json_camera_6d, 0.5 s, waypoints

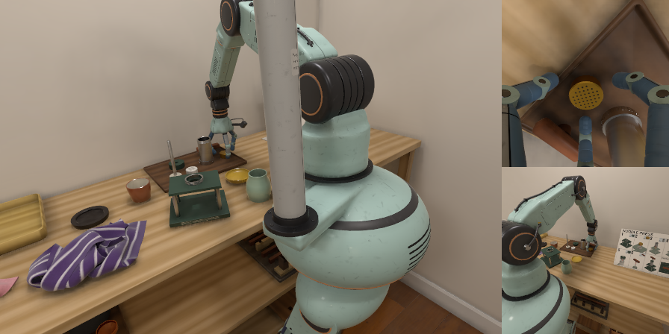R -107 -64 1217, 7 89 44, -65 38 -66, 73, tips 0 -45 146, 38 22 147, -38 22 147. Base. Camera 1300, -7 -90 -44
{"arm": {"position": [-0.107, -0.064, 1.217], "rotation": [0.760, 0.240, -0.604, -0.646, 0.379, -0.662], "gripper": 0.073, "thumb": [0.000, -0.045, 0.146], "index": [0.038, 0.022, 0.147], "middle": [-0.038, 0.022, 0.147]}, "base": [0.000, 0.000, 0.000]}

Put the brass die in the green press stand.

{"arm": {"position": [-0.107, -0.064, 1.217], "rotation": [0.760, 0.240, -0.604, -0.646, 0.380, -0.662], "gripper": 0.059, "thumb": [0.000, -0.036, 0.146], "index": [0.032, 0.019, 0.147], "middle": [-0.032, 0.019, 0.147]}, "base": [0.000, 0.000, 0.000]}
